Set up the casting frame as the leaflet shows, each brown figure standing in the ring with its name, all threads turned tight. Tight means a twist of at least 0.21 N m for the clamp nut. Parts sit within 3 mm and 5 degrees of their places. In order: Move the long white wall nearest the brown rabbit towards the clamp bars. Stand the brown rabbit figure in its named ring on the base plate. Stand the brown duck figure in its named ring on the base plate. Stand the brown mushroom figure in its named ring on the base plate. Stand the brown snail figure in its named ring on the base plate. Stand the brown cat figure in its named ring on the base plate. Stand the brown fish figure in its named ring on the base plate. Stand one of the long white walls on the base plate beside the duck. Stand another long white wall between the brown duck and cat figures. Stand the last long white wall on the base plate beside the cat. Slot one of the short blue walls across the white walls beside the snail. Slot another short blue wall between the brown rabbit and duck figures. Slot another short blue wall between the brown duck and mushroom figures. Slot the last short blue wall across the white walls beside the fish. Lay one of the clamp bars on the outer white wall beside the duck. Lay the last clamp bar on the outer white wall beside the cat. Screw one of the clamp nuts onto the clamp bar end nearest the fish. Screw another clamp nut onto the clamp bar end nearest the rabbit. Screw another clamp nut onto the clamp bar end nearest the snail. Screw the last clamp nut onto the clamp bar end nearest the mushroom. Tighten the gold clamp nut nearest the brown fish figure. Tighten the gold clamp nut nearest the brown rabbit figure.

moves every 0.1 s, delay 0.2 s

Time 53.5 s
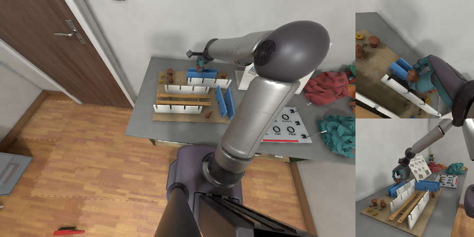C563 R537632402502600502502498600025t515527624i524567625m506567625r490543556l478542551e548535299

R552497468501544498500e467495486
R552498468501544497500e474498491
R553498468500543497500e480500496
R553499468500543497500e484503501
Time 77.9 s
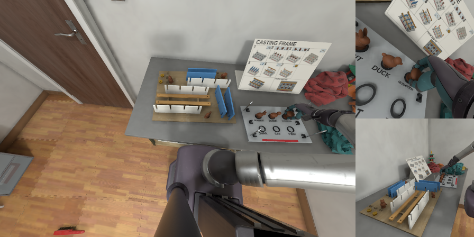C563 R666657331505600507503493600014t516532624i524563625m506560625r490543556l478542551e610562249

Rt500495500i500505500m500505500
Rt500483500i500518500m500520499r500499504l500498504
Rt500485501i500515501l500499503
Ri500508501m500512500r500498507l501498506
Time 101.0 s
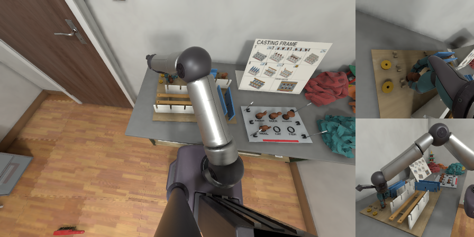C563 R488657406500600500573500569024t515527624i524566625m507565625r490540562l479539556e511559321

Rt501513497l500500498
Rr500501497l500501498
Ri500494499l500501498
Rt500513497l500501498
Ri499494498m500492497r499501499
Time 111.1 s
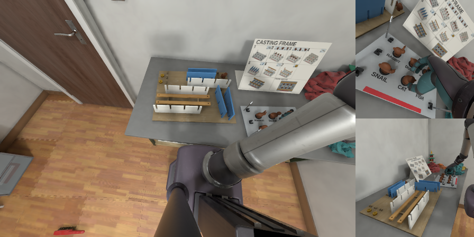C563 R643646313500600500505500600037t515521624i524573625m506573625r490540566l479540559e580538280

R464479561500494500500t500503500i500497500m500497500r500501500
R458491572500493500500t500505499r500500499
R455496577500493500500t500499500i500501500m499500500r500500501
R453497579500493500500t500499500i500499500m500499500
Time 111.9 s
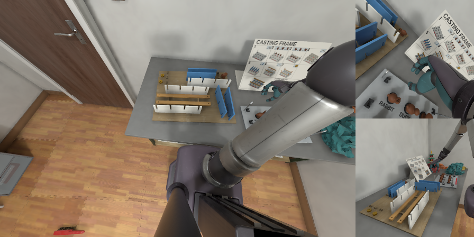C563 R621634353500600500492500600031t515524624i524570625m506570625r490540567l479540559e566533285

R453499580501492500500
R453499580501492500500
R453500580501493500500
R453505579501493500500
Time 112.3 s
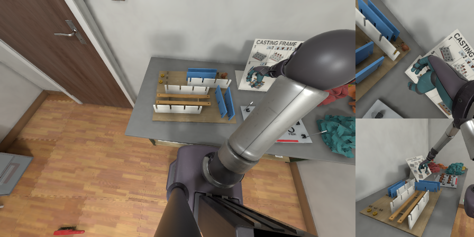C563 R609634375500600500484500599031t515524624i524570625m506570625r490540567l479540559e564537296

R454512576501493499500
R459525568501493499500
R466534556501495500500
R477534538501496500500
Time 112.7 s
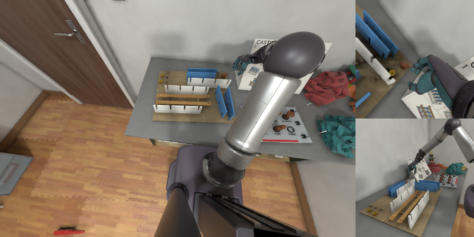C563 R593636404500600500475500597031t515524624i524570625m506570625r490540567l479540559e562544309

R487526523
R494515511
hold
hold
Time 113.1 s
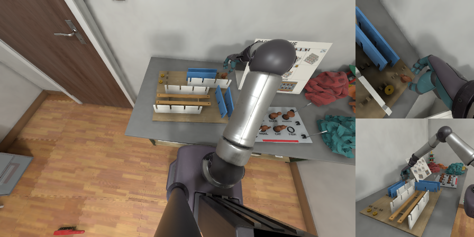C563 R586646416500600500471500596031t515524624i524570625m506570625r490540567l479540559e561554320

hold
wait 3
R501499498
hold
hold
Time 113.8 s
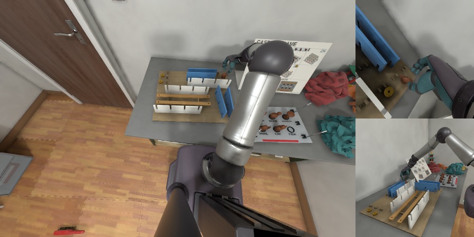C563 R586648417500600501471499596031t515524624i524570625m506570625r490540567l479540559e562556321

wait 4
R501503499499500500500
R501509499e498506506
R501518499
R501524499
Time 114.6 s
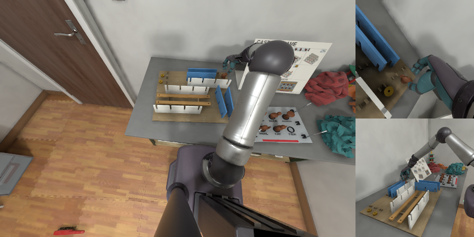C563 R586648417500600500471500596031t515524624i524570625m506570625r490540567l479540559e562556321

R500524499
R500520499
R500511499500501500500
hold
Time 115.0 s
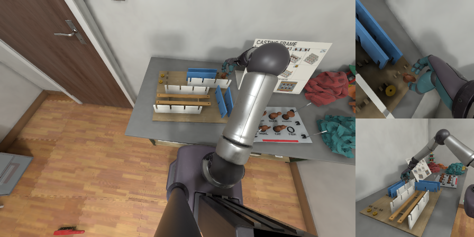C563 R586654417500600499471501596031t515524624i524570625m506570625r490540567l479540559e563559323

R500502499
Rt500504500i500495500m500495500
hold
Rt500504500i500495500m500495500
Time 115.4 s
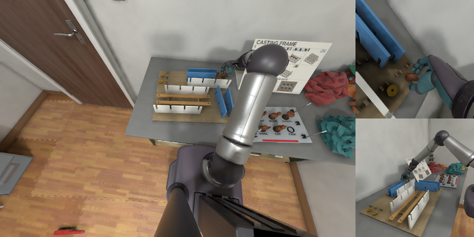C563 R586657417500600499472501596031t515524624i524570625m506570625r490540567l479540559e563560324

Rt500504500i500495500m500495500
Ri500495500m500495500
Rt500504500i500495500m500495500
Rt500504500i500495500m500495500
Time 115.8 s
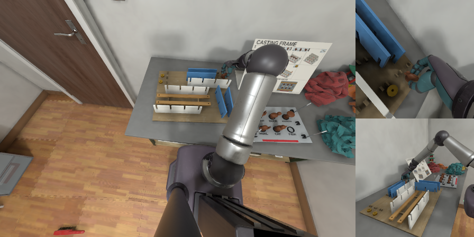C563 R586657417500600499472501596021t515528624i524564625m506564625r490540567l479540559e563560324

Rt500501500i500495500m500495500
Rt500502499i499499499m500499499r500500499
Rt500509498i499497499m500497498r500500498l500500499
Rt501515496i499496498m500496497r500500497l500500497
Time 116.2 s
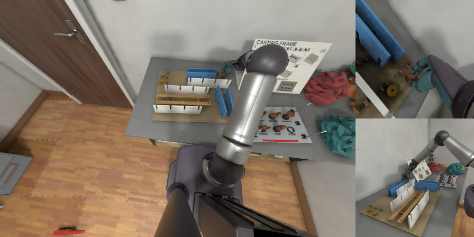C563 R586657417500600499472501596014t515530625i524559626m506559626r490540567l479540559e563560324

Rt501515496i499494498m499494498r500500497
Rt501514496i499492498m499492497r500500497
Rr500500497l501501498
Rr500500497l501501498
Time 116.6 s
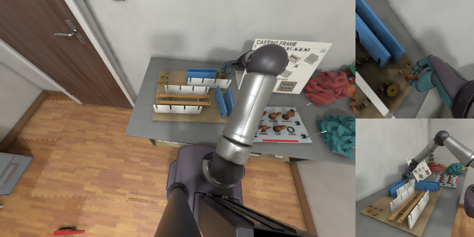C563 R586657417500600499472501596012t515532624i524559625m507559625r490540564l479540557e563560324

Rr500500497l501501498
Ri498493497r500500497l500500498
hold
Rt502515495r500501497l500500498
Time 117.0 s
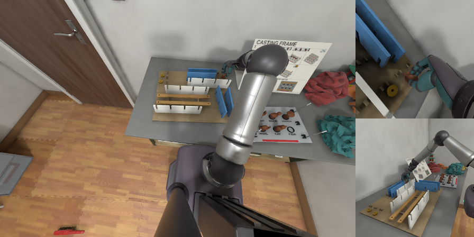C563 R586657417500600499472501596012t515532624i524558626m506559625r490540560l479541554e563560324

hold
R500499499
Rr499501499l500501499
hold
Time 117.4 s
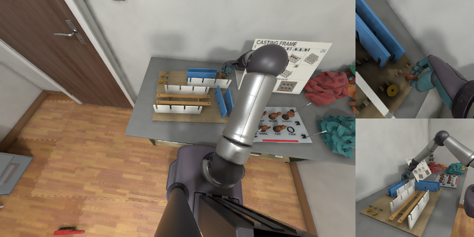C563 R586657417500600499472501596012t515532624i523558625m506559625r490541557l479541552e563560324

R500498498
R501492496t501514496r500502499
R503484491
R509467479501501500500
R515453464501503500500
R523450446502504499500
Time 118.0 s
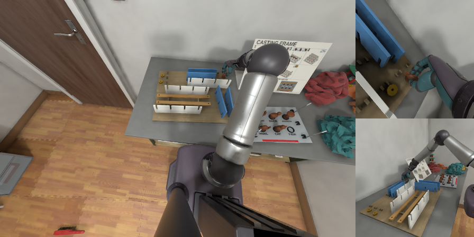C563 R587656416500600499472501596012t515532624i523558625m506559625r490543556l478542551e563559323

R530458431502505499500e498455448
R536474422502506499500
R540486419502507499500
R543495419502507498500
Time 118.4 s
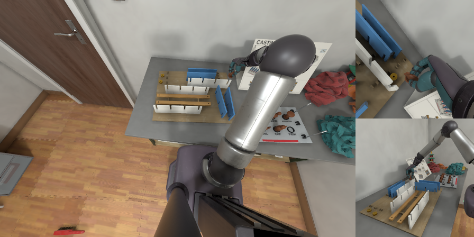C563 R593642402501600502475499597012t515532624i523558625m506559625r490543556l478542551e563546310

R546499420502507498500
R548500421502506498500
R550500423502506498500
R552500425502506498500
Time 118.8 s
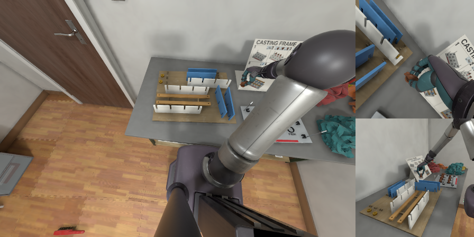C563 R605639377503600504483496598012t515532624i523558625m506559625r490543556l478542551e564537295

R554500427502507498500
R557500429502507498500
R560500431502507498500e519503486
R562500432502507498500
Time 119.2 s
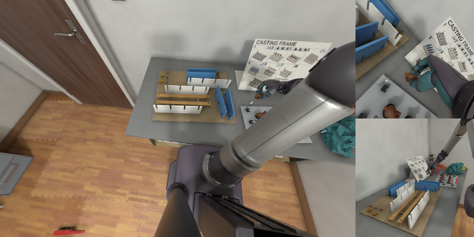C563 R621639354506600507490494599012t515532624i523558625m506559625r490543556l478542551e568534285

R564501434502507498500
R566507436502507498500
R565516440502506498500
R560529448502506498500
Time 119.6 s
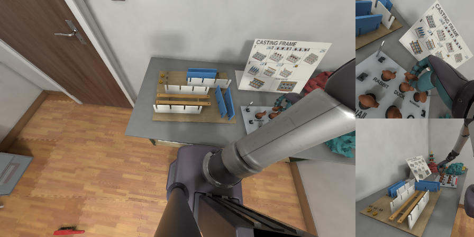C563 R641639332508599509497492600012t515532624i523558625m506559625r490543556l478542551e575535280

R550538457501505498500
R535536470
R521526482501502499500
R510515491
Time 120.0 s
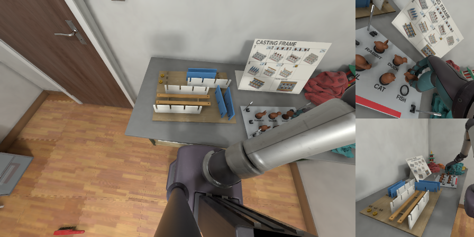C563 R660646315511599510503490599012t515532624i523558625m506559625r490543556l478542551e589543277

hold
hold
hold
hold
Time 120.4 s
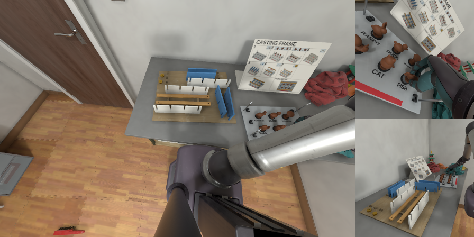C563 R665653311511599511505489599012t515532624i523558625m506559625r490543556l478542551e595547276

hold
hold
hold
R498499500
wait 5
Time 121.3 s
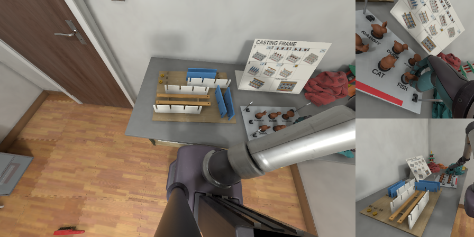C563 R665653311511599511505489599012t515532624i523558625m506559625r490543556l478542551e595547276

hold
R497501500499500499500
R496503501
R495504501
R497505500
R498504499
R498503499499500501500
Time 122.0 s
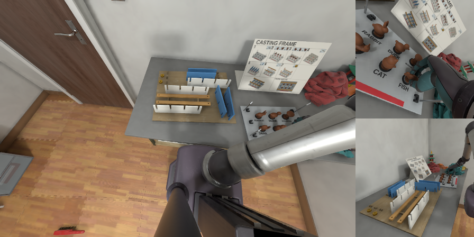C563 R664654311512599510505490599012t515532624i523558625m506559625r490543556l478542551e595547276

R498501499498500502500
R499501500497500504500
R500500501496500505500
R502501501494500507500
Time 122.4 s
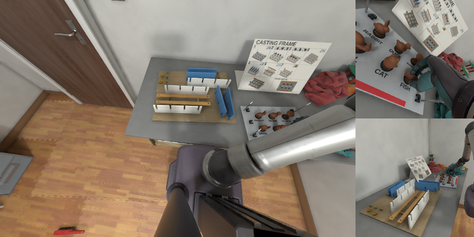C563 R664656311511599508505491599012t515532624i523558625m506559625r490543556l478542551e595548277

R502501502493500507500
R502501502493500507500
hold
Rt501515495i499494498
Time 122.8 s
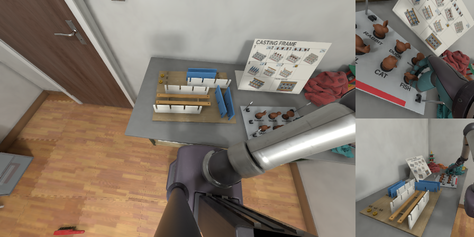C563 R664656311504600503505497600012t515532624i523558625m506559625r490543556l478542551e596549280

R500500500
hold
hold
hold
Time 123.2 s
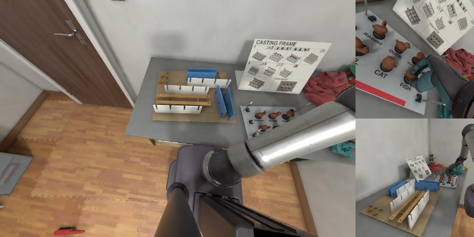C563 R665656311501600499506501600012t515532624i523558625m506559625r490543556l478542551e597551281

Rt500507498i500497499m500496498
Rt500501500i500499500m500499500
Rt500498500i500502500m500502500
Rt500496500i500504500m500504500
Rt500494500i500508500m500508500r500499502l500499501
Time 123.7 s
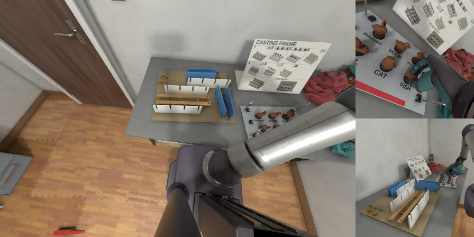C563 R665656311501600499506501600014t515531624i524559626m506559626r490543556l478542551e597551282

Rm500507500r500496503l500498504
Rt500499500m500504500r500499505l500499503
Rr500499503l501499506
Rr500501505
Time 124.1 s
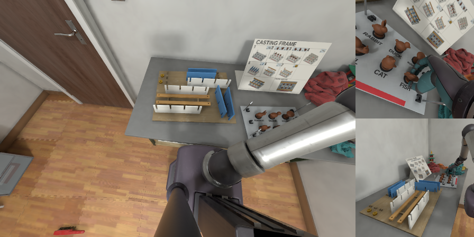C563 R665656311501600499506501600027t515525624i524566626m506567626r490541558l478540554e597551282

Rl501499504
Rr500501503l500500502
Rr500500502l500500501
hold
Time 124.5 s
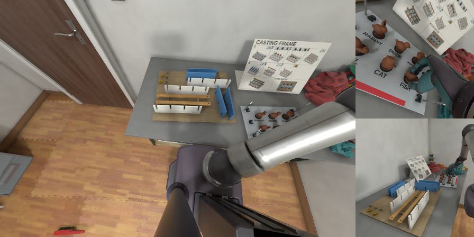C563 R665656311501600499506501600026t515526624i524567626m506567625r490541563l479539559e597551282

hold
R499492500r500499501
R497484501
R493466504
R485452509e471477501
R471444519e458469502
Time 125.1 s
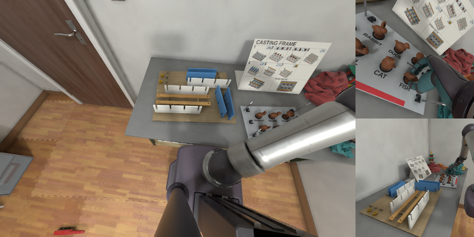C563 R665655312500600499506501600026t515526624i524567626m506567625r490540566l479539559e596550281

R456446530i500499500e449466502
R442460540500501501500t501505499i500497499m500497499e445468501
R433475546t500503500i500497500m500497500e446472500
R427488550t500505499i500497499m500497499
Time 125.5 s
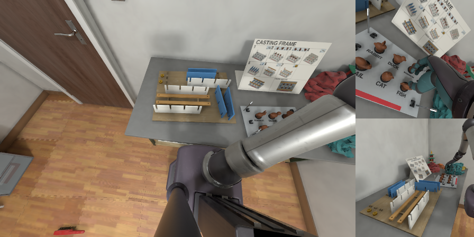C563 R658640317501600499506500600026t515526624i524567626m506567625r490540566l479539559e585542282

R424495552t501508498i499495499m500496499r500500497l500500498
R424498552t500501500i500499500m500499500r499500500l501500500
R424499552t500504499i500498499m500497499r500500499l500500499
R424499552t499495502i501503501m500502501r500500502l500500501
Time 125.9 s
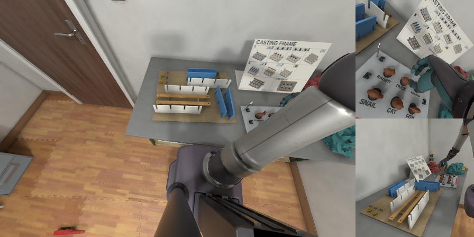C563 R637633332500600499507501600016t515532623i523563625m506564625r490540565l479539559e569533282

R424499553i500502501
R424499553501501500500
R424499553
R424499552
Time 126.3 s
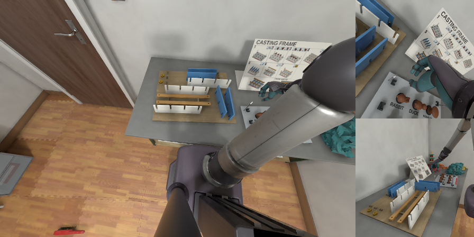C563 R614633350500600499507501600018t515531624i524564625m506563625r490540566l478539559e558530281

R424498552
R424499552
R424499552
R425499552
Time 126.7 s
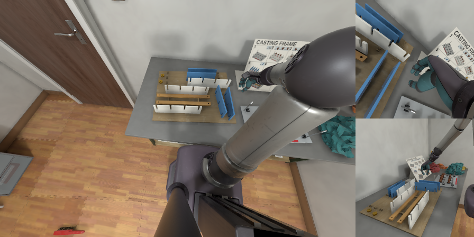C563 R590633367500600499508501600020t515530625i523564626m506564625r490540566l478539559e550529282

R428499550e466509527
R436505544
R446511536
R463515525
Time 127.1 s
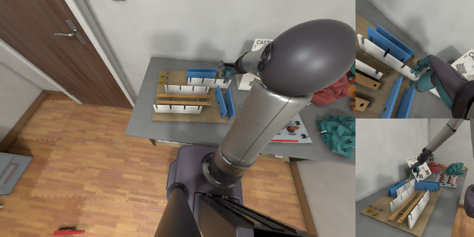C563 R567633384500600499508501600020t515530625i523564626m506564625r490540566l478539559e542530289

R478516515
R489511507
hold
hold
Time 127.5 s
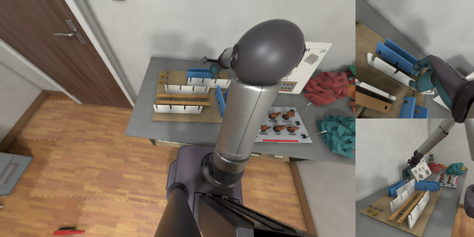C563 R554637394500600500508500600020t515530625i523564626m506564625r490540566l478539559e535534297

hold
hold
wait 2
R502500499
hold
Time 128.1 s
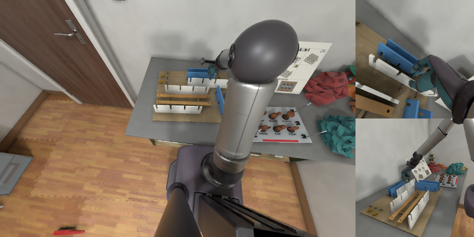C563 R552639395500600500508500600020t515530625i523564626m506564625r490540566l478539559e535535298

R502499499
R502499499
hold
hold
hold
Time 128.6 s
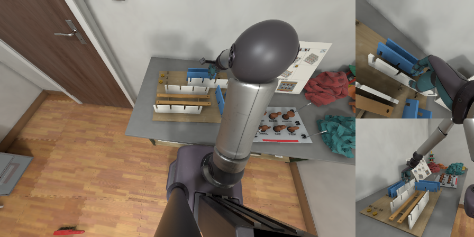C563 R553639395500600500508500600020t515530625i523564626m506564625r490540566l478539559e535535298

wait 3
R500503498500501500500
R500508498
R500517498
R500523499
R500522499
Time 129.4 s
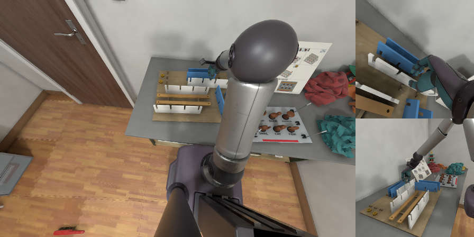C563 R552641395500600500508500600020t515530625i523564626m506564625r490540566l478539559e535535299

R501518499
hold
R501505499
hold
